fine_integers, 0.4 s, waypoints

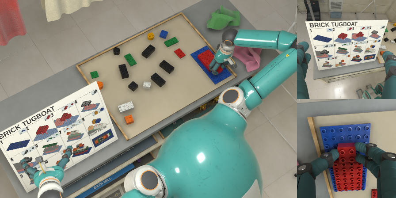R 299 -446 46, 1 1 -100, 17 98 1, 25, tips 0 -21 144, 12 22 146, -12 22 146. L 328 426 379, 72 -37 -58, -38 -92 11, 126, tips 0 75 145, 12 -74 147, -12 -74 147. Base. Camera -225 591 1720, 32 -36 -87, -68 -73 5
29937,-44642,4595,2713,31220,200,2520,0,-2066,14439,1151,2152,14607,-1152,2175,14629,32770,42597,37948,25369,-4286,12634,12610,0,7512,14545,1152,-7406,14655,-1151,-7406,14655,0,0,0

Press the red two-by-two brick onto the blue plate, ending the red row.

30033,-44733,3908,2710,31214,192,1036,0,557,13255,1151,-50,13803,-1151,-121,13733,32755,42628,37936,25368,-4286,12636,12610,0,7514,14544,1151,-7409,14653,-1152,-7409,14653,5,-13,-1
